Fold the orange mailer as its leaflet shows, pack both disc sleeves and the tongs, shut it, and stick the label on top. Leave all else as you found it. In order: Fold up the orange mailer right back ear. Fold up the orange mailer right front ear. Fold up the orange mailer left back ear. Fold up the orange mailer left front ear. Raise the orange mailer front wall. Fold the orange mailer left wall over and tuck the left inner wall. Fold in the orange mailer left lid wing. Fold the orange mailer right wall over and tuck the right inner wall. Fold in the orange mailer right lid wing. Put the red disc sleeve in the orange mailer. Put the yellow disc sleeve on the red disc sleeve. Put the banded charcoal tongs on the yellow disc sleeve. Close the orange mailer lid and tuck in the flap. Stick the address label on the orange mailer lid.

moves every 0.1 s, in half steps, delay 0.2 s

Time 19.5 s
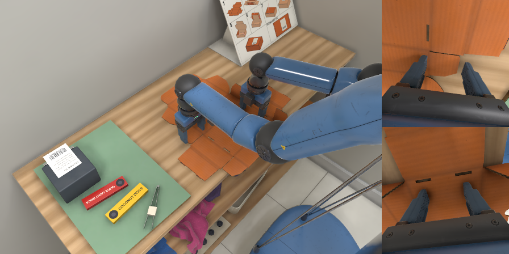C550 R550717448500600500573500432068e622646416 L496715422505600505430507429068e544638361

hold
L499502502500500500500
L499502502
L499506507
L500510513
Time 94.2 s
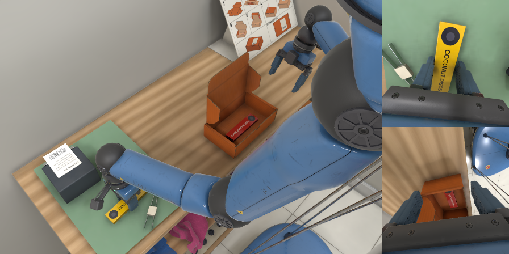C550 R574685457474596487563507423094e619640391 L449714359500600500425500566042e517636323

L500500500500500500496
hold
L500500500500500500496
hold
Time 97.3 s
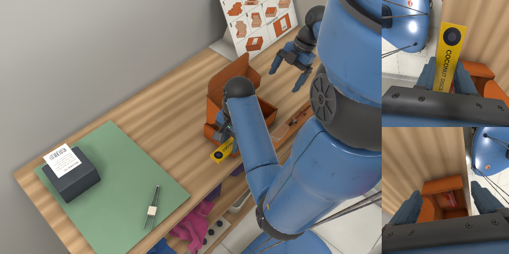C550 R574685457474596488563507423094e619640391 L530695402499600500429500570036e541640323

L554508599
L527516595
L503528584
L487540568
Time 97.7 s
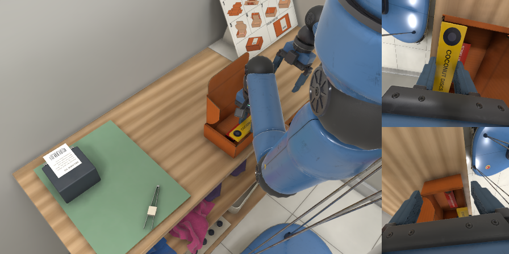C550 R574685457474596488563507423094e619640391 L542697423499600500429500570036e542634343

L488554541
L495560516
L499550504
L500534500500500500514
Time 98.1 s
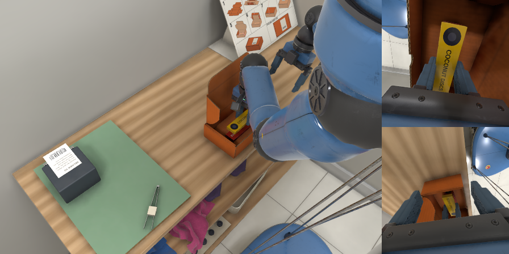C550 R574685458474596487563507423094e619640391 L540709433500600500429500570036e542628356

L501518498
L500504500
hold
hold
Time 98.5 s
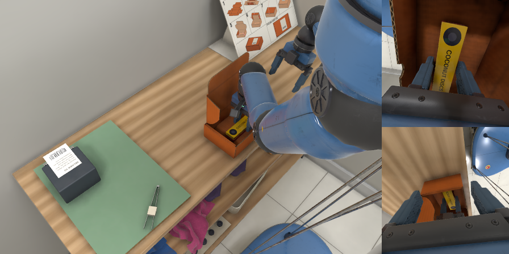C550 R574685457474596487563507423094e619640391 L541713433500600500429500570050e542627358

hold
hold
hold
hold
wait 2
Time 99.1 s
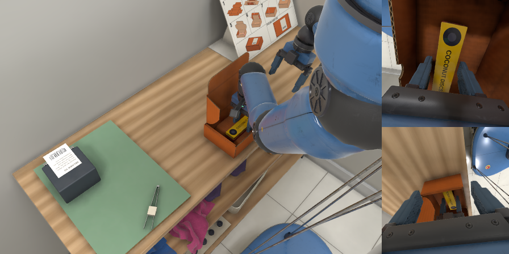C550 R574685457474596487563507423094e619640391 L540713433500600500429500570050e542627358

L504456488
L507412475
L508414445
L505440407
L483464387
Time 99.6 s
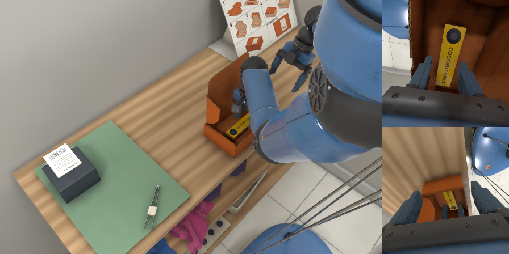C550 R574685458474596487563507423094e619640391 L541701429500600500429500570050e542633347

L451482387
L428492394
L417496399500500500485
L412498402500498500500
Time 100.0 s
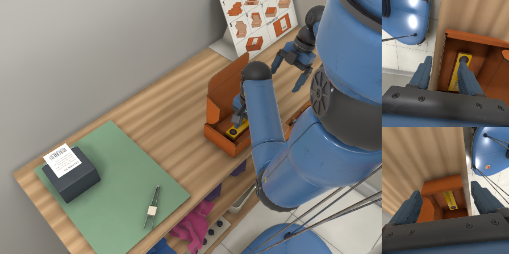C550 R574685457474596487563507423094e619640391 L534694405500600500429500570050e541640324

L412500402499494502500
L410500404499486502500
L409500405499474502500
L408500407499464502500
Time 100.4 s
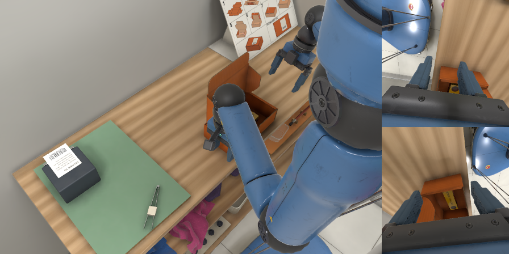C550 R574685457474596487563507423094e619640391 L515694385500600501426500567037e543641308

L407500408499460502500
L402506415499460502500
L393512426499460502500
L386520438499458502500
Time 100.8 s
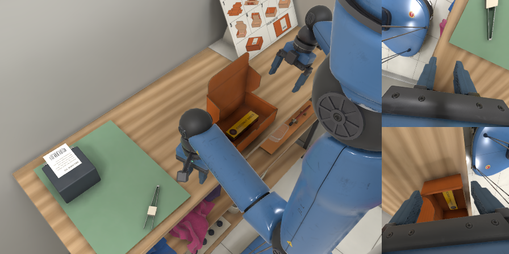C550 R574685457474596487563507423094e619640391 L494694365501600501411500545035e547641305

L382528450497458500500
L412524466499470502500
L460510483499486502500
hold
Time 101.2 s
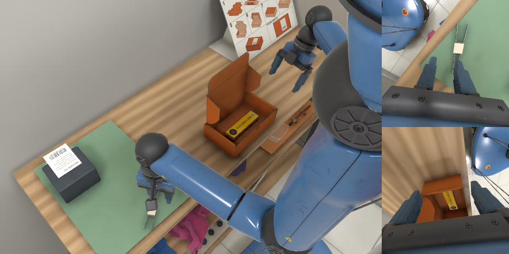C550 R574685457474596487563507423094e619640391 L470699353501600501401501517035e538641312

hold
hold
hold
hold
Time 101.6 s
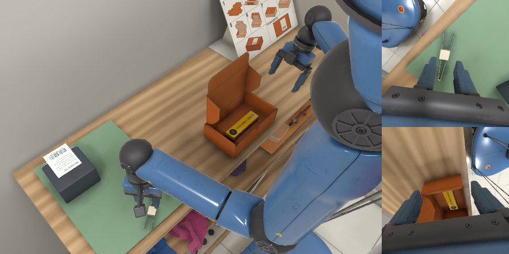C550 R574685457474596487563507423094e619640391 L467699352500600500401500513035e537641313

L499502502
L499502502
hold
hold
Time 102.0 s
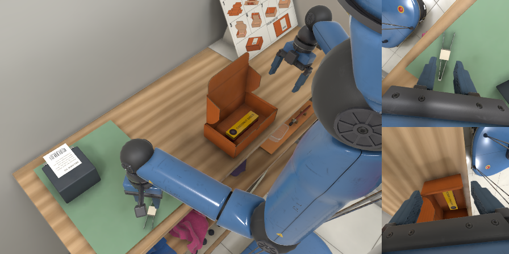C550 R574685457474596487563507423094e619640391 L467700352500600500401500513035e537641313

L500504500
L502536501
L500566503
L500564503
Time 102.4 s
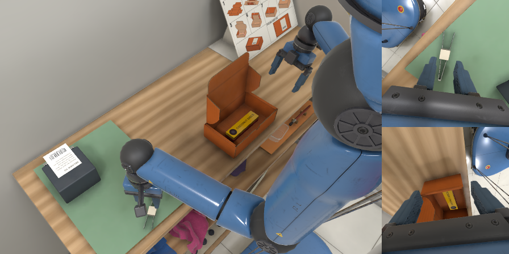C550 R574685457474596487563507423094e619640391 L467701352500600500401500513035e537641313

L499548502
L500524500
hold
hold
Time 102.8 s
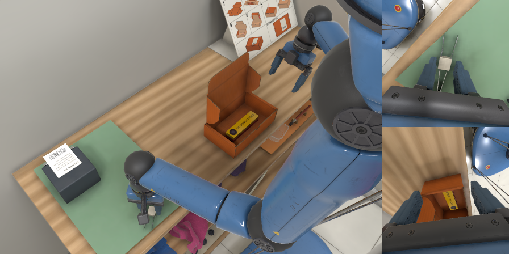C550 R574685457474596487563507423094e619640391 L467714352501600500401501513035e535640313

L500500500500500500496
hold
hold
hold
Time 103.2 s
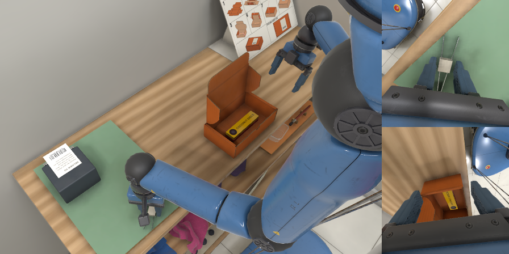C550 R574685457474596487563507423094e619640391 L467714352500600500401500513035e535640313

L500498500500500500496
hold
L500500500499500502496
L500500500
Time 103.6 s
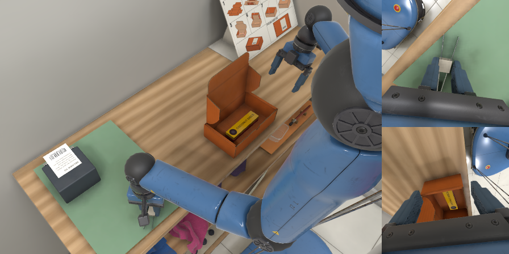C550 R574685457474596487563507423094e619640391 L467714352500600500401500513027e535640313

L500500500500500500496
hold
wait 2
L501496498
L503480500
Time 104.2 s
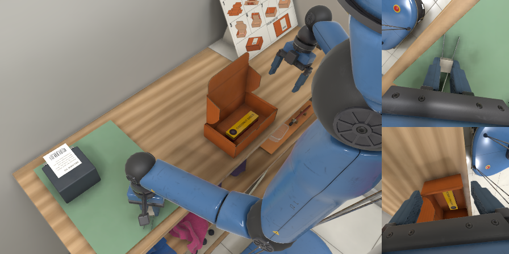C550 R574685457474596487563507423094e619640391 L467714353500600500401500513023e535640313

L504460498
L509438492
L514428486
L510452490
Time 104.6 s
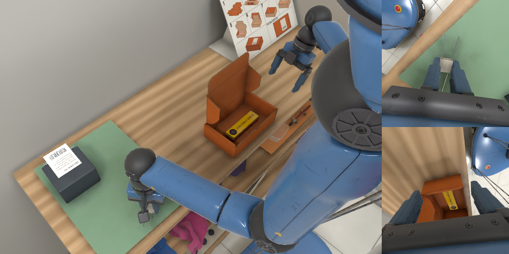C550 R574685457474596487563507423094e619640391 L468705352500600500401500513023e538641312

hold
L501500498
hold
L508498503500504500500
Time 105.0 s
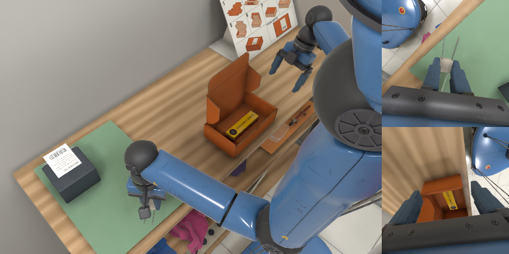C550 R574685457474596487563507423094e619640391 L470699350500600500401500513023e539641311

L548490517500524500500
L589482532500546500500
L605480545502552501500
L603482556501550498500
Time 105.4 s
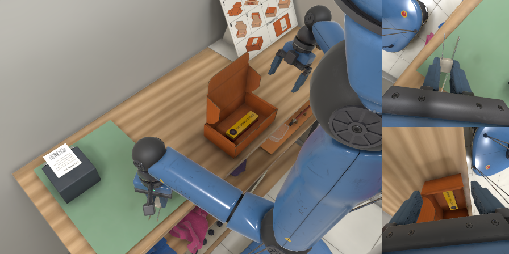C550 R573685457474596487563507423094e619640391 L479697354500600499405500531023e545641308

L594488572501540498500
L583494586501530498500
L578496592501524498500
L578496592501522498500
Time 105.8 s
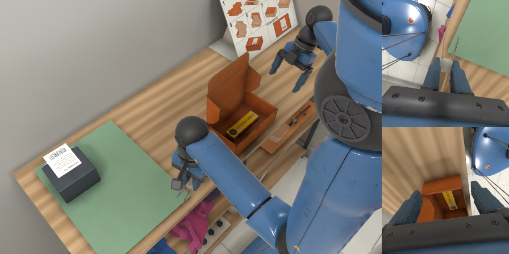C550 R574685457474596488563507423094e619640391 L501694369499600500419499559023e547640303

L579496593501518498500
L579498593501512498500
L579500593501506498500
L578502595
